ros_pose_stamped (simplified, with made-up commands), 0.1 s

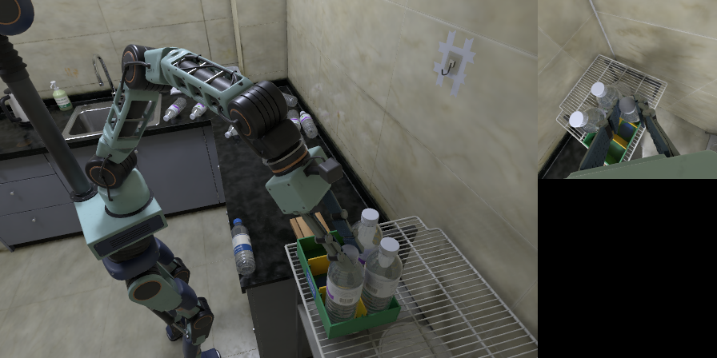R 293 -662 492, 22 -54 -81, -93 -37 -1, 30. Base. Camera 17 -870 941, 40 65 -65, 82 -57 -6
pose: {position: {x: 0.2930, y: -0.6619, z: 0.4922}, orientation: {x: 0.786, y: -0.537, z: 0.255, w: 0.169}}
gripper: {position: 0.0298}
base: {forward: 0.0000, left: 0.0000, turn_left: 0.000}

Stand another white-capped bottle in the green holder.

pose: {position: {x: 0.2926, y: -0.6610, z: 0.4842}, orientation: {x: 0.786, y: -0.537, z: 0.255, w: 0.168}}
gripper: {position: 0.0253}
base: {forward: -0.0001, left: 0.0000, turn_left: 0.000}
